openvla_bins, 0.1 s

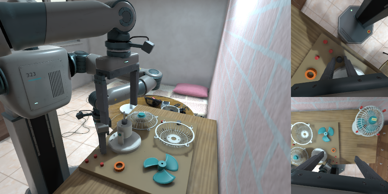R -76 38 512, -3 91 41, -52 34 -78, 128. L -208 249 807, -4 91 41, -40 -39 82, 36. Base. Camera 611, 3 -91 -41

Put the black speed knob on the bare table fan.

128 128 128 128 128 128 255 128 128 128 128 128 128 0 128 128 128
